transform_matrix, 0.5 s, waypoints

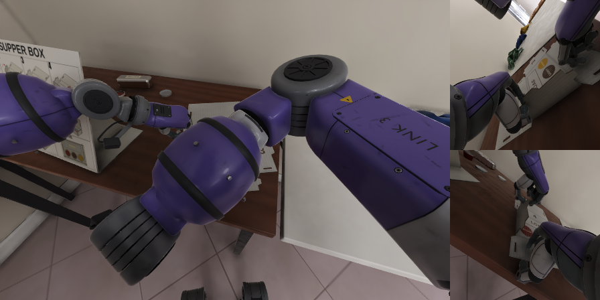R 370 62 802, 13 -4 -99, 94 -30 14, 17, tips 17 24 107, 17 70 107, 6 43 74, -10 40 66. L 536 83 850, 34 -14 -93, -7 98 -17, 0, tips 17 -35 106, 20 -48 106, 6 -45 63, -10 -44 55. Base. Head -5 50. Camera 196 -7 1175, 64 -6 -77, -9 -100 0
right matrix: 0.305 0.943 0.132 0.370 0.952 -0.302 -0.041 0.062 0.001 0.138 -0.990 0.802; gripper: 0.017; thumb: 0.017 0.024 0.107; index: 0.017 0.070 0.107; middle: 0.006 0.043 0.074; ring: -0.010 0.040 0.066
left matrix: -0.937 -0.073 0.340 0.536 -0.126 0.982 -0.138 0.083 -0.324 -0.173 -0.930 0.850; gripper: 0.000; thumb: 0.017 -0.035 0.106; index: 0.020 -0.048 0.106; middle: 0.006 -0.045 0.063; ring: -0.010 -0.044 0.055
base: 0.000 0.000 0.000
head: -0.088 0.872

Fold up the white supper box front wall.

right matrix: 0.304 0.943 0.132 0.382 0.953 -0.301 -0.041 0.063 0.001 0.138 -0.990 0.798; thumb: 0.017 0.025 0.106; ring: -0.010 0.041 0.065
left matrix: -0.939 -0.073 0.335 0.535 -0.128 0.981 -0.145 0.083 -0.318 -0.179 -0.931 0.844; thumb: 0.019 -0.041 0.103; index: 0.023 -0.037 0.097; middle: 0.006 -0.044 0.064
